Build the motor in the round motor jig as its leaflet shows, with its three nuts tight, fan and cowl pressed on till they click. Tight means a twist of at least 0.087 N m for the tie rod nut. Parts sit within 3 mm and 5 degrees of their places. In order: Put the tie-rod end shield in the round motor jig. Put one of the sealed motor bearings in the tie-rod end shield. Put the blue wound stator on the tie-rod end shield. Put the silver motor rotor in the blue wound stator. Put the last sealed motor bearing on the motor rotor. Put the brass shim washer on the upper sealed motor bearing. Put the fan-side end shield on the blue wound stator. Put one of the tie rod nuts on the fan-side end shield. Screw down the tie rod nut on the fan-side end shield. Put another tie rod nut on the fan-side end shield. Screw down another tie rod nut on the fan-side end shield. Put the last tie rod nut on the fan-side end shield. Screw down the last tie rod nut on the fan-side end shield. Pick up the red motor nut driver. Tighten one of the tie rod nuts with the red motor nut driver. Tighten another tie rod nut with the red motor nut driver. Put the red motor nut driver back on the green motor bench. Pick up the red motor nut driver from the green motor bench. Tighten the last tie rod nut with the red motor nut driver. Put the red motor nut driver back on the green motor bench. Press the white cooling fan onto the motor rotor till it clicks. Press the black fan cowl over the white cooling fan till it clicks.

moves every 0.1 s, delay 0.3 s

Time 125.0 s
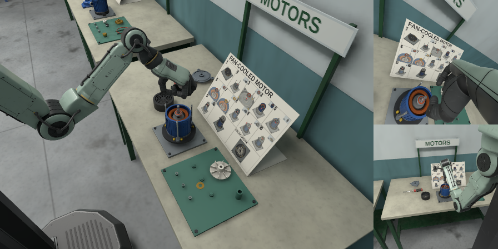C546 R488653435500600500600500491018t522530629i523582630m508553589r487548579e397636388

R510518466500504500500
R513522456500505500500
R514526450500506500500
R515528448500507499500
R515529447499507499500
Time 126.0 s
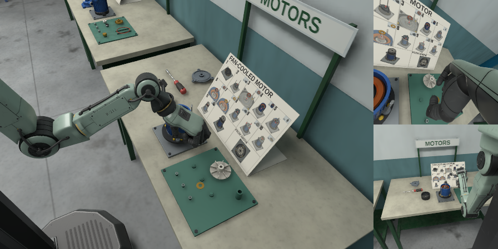C546 R501676392500600500596500474019t522530629i523583630m508553589r487548579e391640372

R509518466500505499500
R506512477499503499500
R504506489
hold
hold
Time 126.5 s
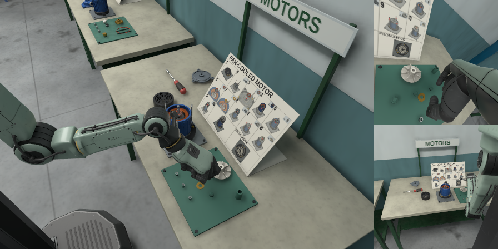C546 R507687370501600500594499465019t522530629i523583630m508553589r487548579e392640368

hold
R500510502
R501522504
R502532506
R503536507
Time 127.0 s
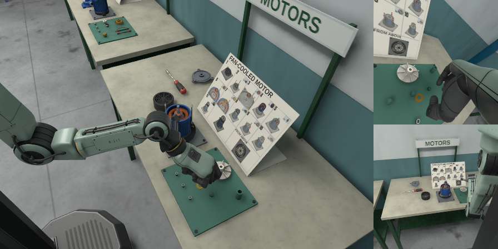C546 R508689370502600499594498465019t522530629i523583630m508553589r487548579e392640368

R501531505
R501522503
R501515502
R500511501
R500506500
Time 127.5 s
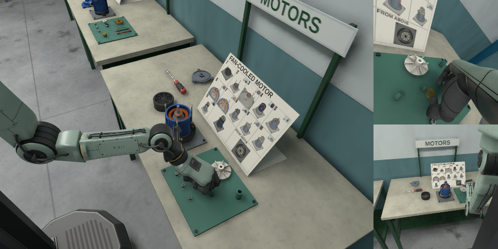C546 R509706372501600499594499465019t522530629i523583630m508553589r487548579e393640368

R500502500
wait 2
Rt500504500i500497501
Rt500505500i500495501
hold
Ri501495500
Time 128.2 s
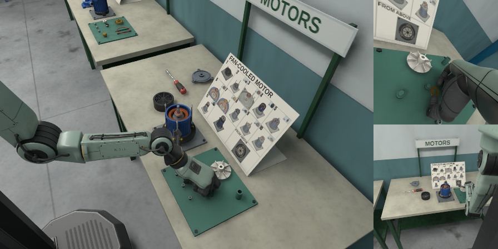C546 R509709373502600499594498465018t522531629i523583630m508553589r487548579e393640369

R499500500t500501500i501495500
R499498500t500501500i501495500
R500494500t500498499i500499499
R501489500t500502498i500498498m500500498r500500499
R501482500t501505497i501495497m500500496r500500496
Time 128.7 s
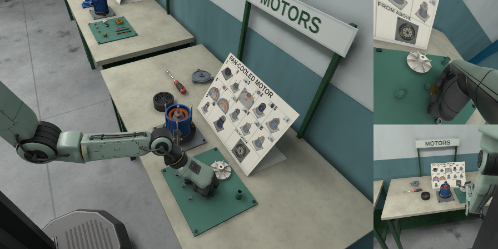C546 R509708373502600499594498465011t522534629i524576631m508553589r487548579e393640369

R500474500t501507498
R500471500t500507497i501492497m500500496r500500496
R500474500m500500496r500500497
R500482500m500500496r500500497
Rm500500496r500501497
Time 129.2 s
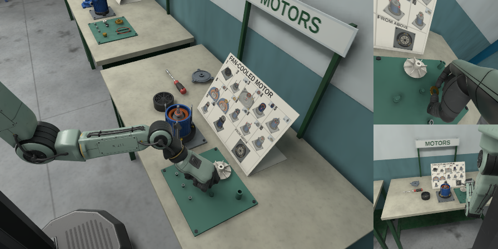C546 R509697373502600499594498465010t523535629i524576630m508553585r487549575e392640368

hold
R500500500m500500496r500501497
hold
R498497505m500501497r500501497
R496492513500499500500
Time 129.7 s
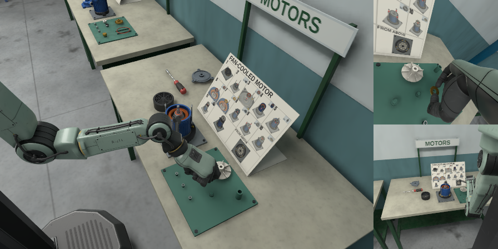C546 R509693372502600499594498465010t522535629i523576631m508553579r487550571e392640368

R493485524500497500500
R489478535500496500500r500501499
R486473542500495500500
R485470547500494500500
R484468550500493501500
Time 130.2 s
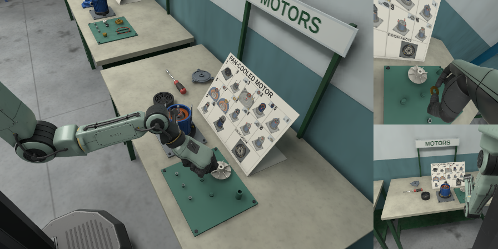C546 R506686382502600499595498468011t522535629i523576631m508554576r487551568e391640370

R484468550501493501500
R484471551501494501500
R483475553501493501500
R484478553501493500500
R485483550501494500500
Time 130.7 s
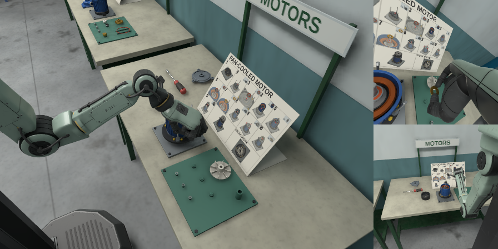C546 R497670409503600500598497479011t522535628i523576631m508554576r487551567e391640376

R487488541500495501500
R491493530500496501500
R495497517501497501500
R498499507
hold
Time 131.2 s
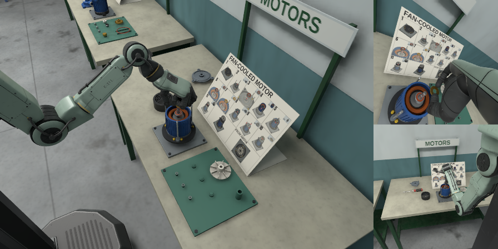C546 R489662433503600500599497490011t522535628i523576631m508554576r487551567e393638385

hold
R500506500
R500511500501500500500
R500512499
R499509499
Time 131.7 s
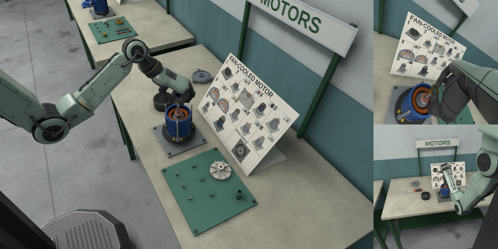C546 R488662435502600501600498491011t522535628i523576631m508554576r487551567e393638385

R499507499500500499500
R500505500
R500506500
R500507500
R500508500
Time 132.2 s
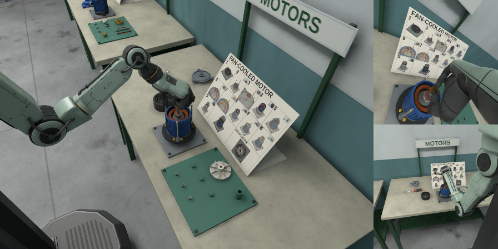C546 R488667435503600501600497491011t522535628i523576631m508554576r487551567e391639384

R500507500
R500506500
R500505500
hold
hold
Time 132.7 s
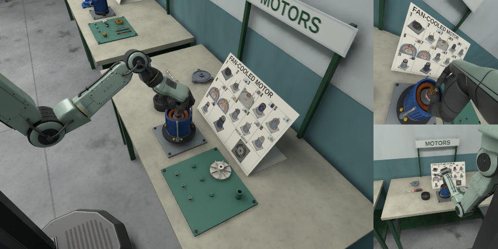C546 R488671435503600501600497491011t522535628i523576631m508554576r487551567e390639383

hold
R500506500
R500511500
R500510500
R500507500
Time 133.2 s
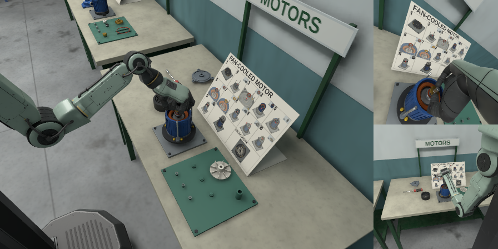C546 R488673435503600501600497491011t522535628i523576631m508554576r487551567e390639383

hold
hold
hold
Rt500505499i501493497
Rt500502499i500498499
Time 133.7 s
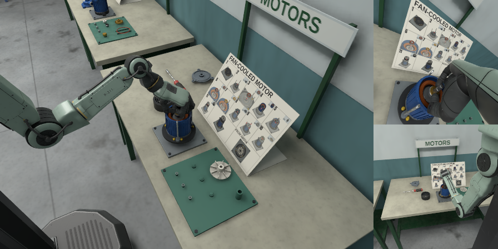C546 R488676435503600501600497491011t522535628i523576631m508554576r487551567e389639382

Rt500499500i500501500
hold
R500501500t500498500i500501500
Rt500498500i500502500
Rt500496500i499504500
Rt500497500i499505500
Rt500499500m500499504r500499504
Rm500500507r500499506
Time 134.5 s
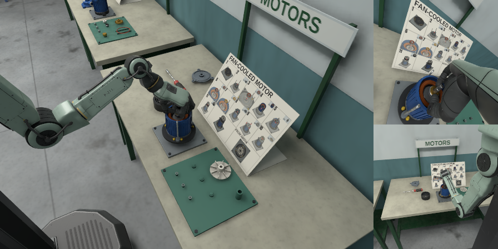C546 R488676435503600501600497491014t522533628i523578630m508554576r487551567e389639382

R500499500m500500507r500499506
R500493500m500500507r500499507
R500486500m500499506r500499506
R500479500m500499505r500499505
R500473500500500501500
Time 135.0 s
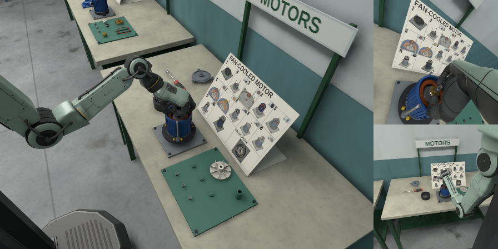C546 R488676435503600501600497491017t522531628i523582630m508553583r487550573e389639382

R501466500499500502500r500499501
R501463500499500502500
R500469500499500502500
R500478500
R500489500
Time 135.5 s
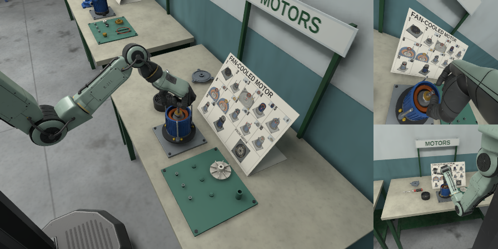C546 R488661435502600501600498491017t522531628i523582630m508552589r487549579e394637386

R501496501
hold
R500500500
R500500499 B500500502
B502500509
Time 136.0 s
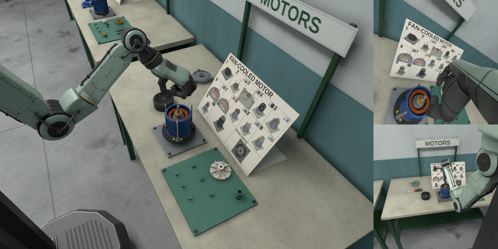C546 R488653435500600500600500491017t522531628i523582630m508552589r487548579e397636388

B506500521
B509500535
R500501502 B511500546
B513501552
R499500501 B514501553
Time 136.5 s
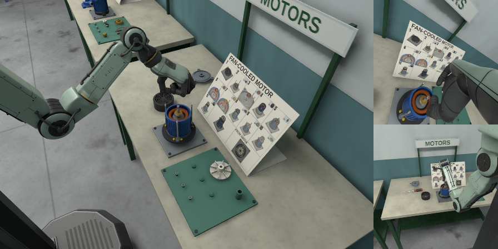C546 R486653441500600500600500495017t522531628i523582630m508552589r487548579e397636391

B513501548
B510500539
B507500528
B504500514
R501499498 B506500503
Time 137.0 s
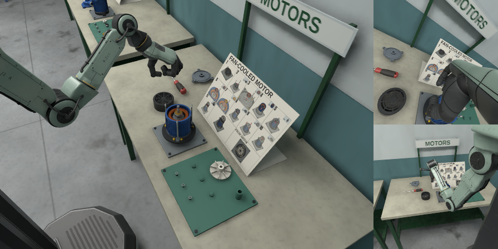C546 R474653470500600500599500514017t522531628i523582630m508552589r487548579e395636403

B515500499
B528500499
B539500500
B547500500
B552500500
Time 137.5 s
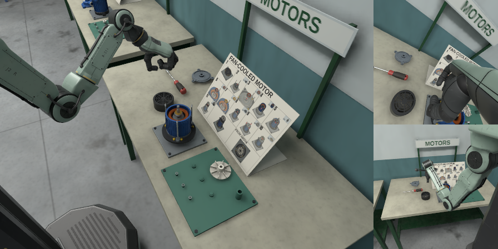C546 R473652477501600501598499518017t522531628i523582630m508552589r487548579e399636409

B553500500
B550500500
B544500500
B536500500
R498499499 B524500500
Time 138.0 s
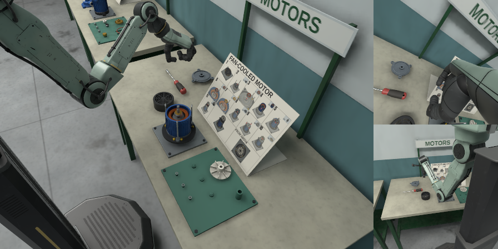C546 R494653496500600500598500518017t522531628i523582630m508552589r487548579e420636428

B511500500
hold
hold
hold
hold
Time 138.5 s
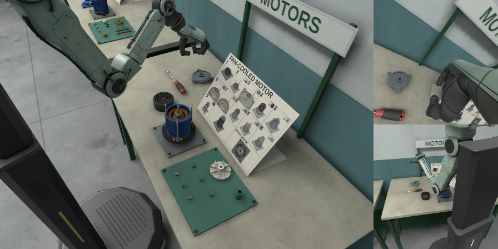C546 R505653505500600500598500518017t522531628i523582630m508552589r487548579e428636435

hold
hold
hold
hold
Rt500498503i500503505m500500503
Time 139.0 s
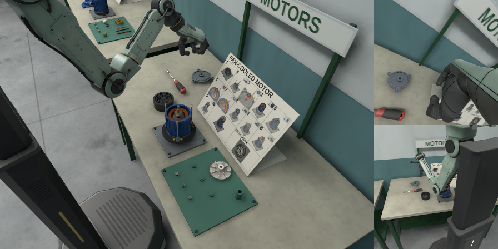C546 R504653505500600500598500518017t522531628i523582630m508552589r487548579e428636435

Rt501489513i500514515m499503520
Rt501473520i501531519m498525547
Rt501464516i507533513m499552553
Rt498468506i507523504m501563539
Rt496482499i506509500m502544516
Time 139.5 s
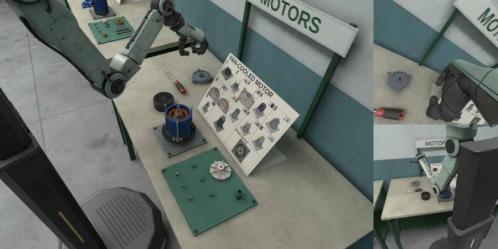C546 R504653505500600500598500518028t523525637i522592642m508553602r487548579e428636435

Rt497492498i503506499m502527502
hold
hold
R503505507500494500500t500502501i500498500m500499499
R507511515500488500500t500500501i500499500m500501500
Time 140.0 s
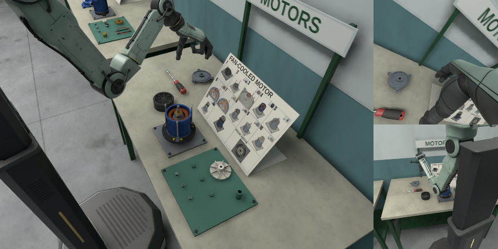C546 R504653505500600500598500518115t520488647i530624650m508621651r487548579e428636435

R511516523500482500500i500501500m500501500
R513520528501477499500
R515522531501475499500
R515522531501474499500
R515521531501474499500
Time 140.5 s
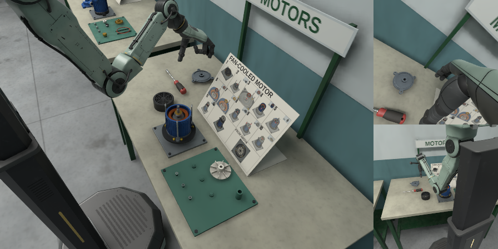C546 R507658512500600500592500538115t520487648i531625649m509625650r487548579e431635436

R515522530502475500500
R514521530502476500500
R513520529502477499500
R511516524502481499500
R508511517501486499500
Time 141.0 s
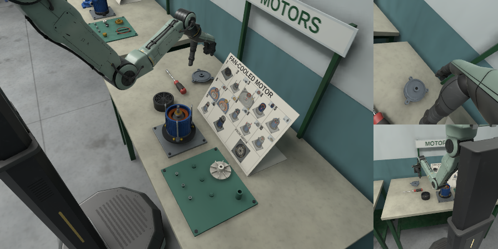C546 R515671529500600500564500577115t520487648i531625649m509625650r487548579e442628443

R504506509501492499500
hold
hold
hold
R499510501
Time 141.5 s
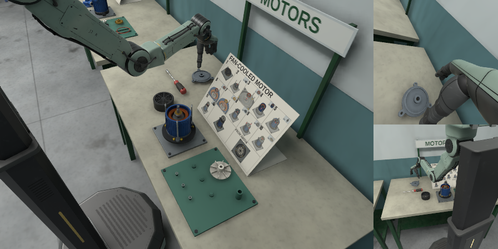C546 R519678539501600500541500591115t520487648i531625649m509625650r487548579e449622449

R498521502
R496530503
R495535503
R495536503
R496532502
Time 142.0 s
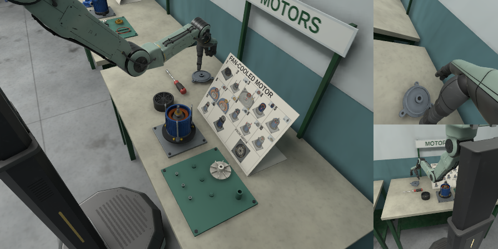C546 R519684539501600501542499591115t520487648i531625649m509625650r487548579e449622449

R498525501
R499518501501500500500
R500515501
R500514499
R500508499
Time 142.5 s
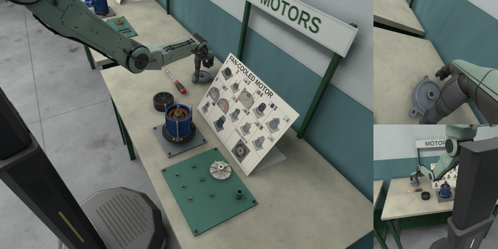C546 R517701540500600501542499591115t520487648i531625649m509625650r487548579e450620452

R500502500
hold
Rt500501500i500496501m500498500
Rt500504501i500493501m500495500
Rt500505501
Rt500507501i500496500m500495500
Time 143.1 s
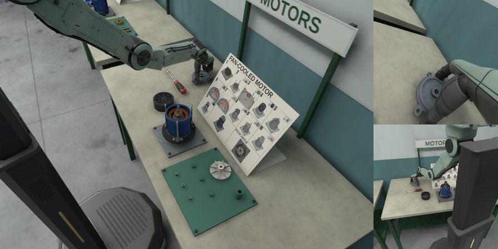C546 R517705540500600501542498591115t520488648i531624649m509625650r487548579e452619453

Rt500506500i500496499m500495500
Rt500505500i500496500m500495500
Rt499499500i500496500m500495500
Ri500501500m500495500
Ri500501500m500495500
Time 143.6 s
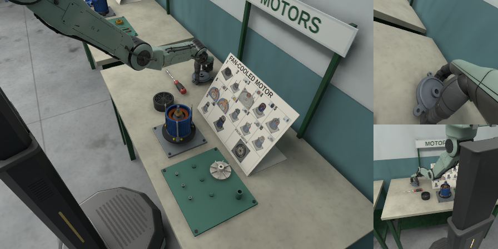C546 R517705540500600501542499591102t520495648i531615650m508617650r487548579e451619452

Rt500509501i500496500m500497500
Rt501526502i499487501m500490500r500501497
R500498500t502541500i499480501m499482499r500500496
R500497500t502544499i499478501m499478498
R500493501t502544498i499477501m500477498r500500497
R500488500r500500497
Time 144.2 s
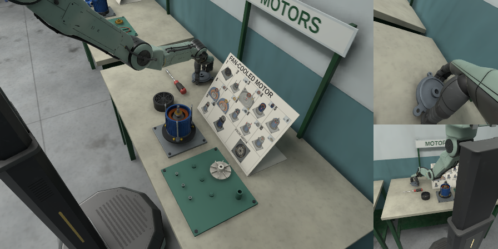C546 R517705540500600501542499591097t519497649i531614650m508614650r487549577e451619452

R500484500r500500497
R500483500r500501497
R500480500t501543498r500501497
R500482500
R500489500r500501497
